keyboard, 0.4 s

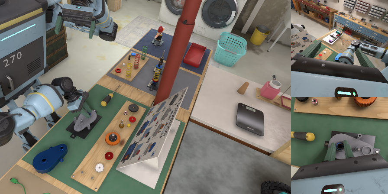R -163 835 649, 52 85 -4, -6 0 -100, 26. L -204 403 686, 3 29 -96, -100 0 -3, 110. Base. Camera 884, 12 71 69, 99 -16 0

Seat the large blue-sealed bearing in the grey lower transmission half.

R> a1 z15
